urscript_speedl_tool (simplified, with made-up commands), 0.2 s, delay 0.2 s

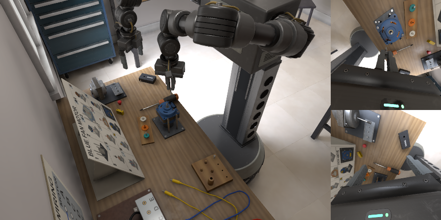R -182 683 953, 0 100 0, 51 0 86, 110. L -12 701 775, 1 100 0, -96 1 27, 8. Base. Camera 895, -4 74 68, 100 5 0

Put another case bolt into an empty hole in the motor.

right: speedl(in_tool([0.003, -0.001, 0.003, 0.00, 0.00, 0.00]), a=5)
right: rq_move(0)
left: speedl(in_tool([0.000, -0.003, 0.040, 0.00, 0.00, 0.00]), a=5)
left: rq_move(237)
set_base([0.000, 0.000, 0.00])
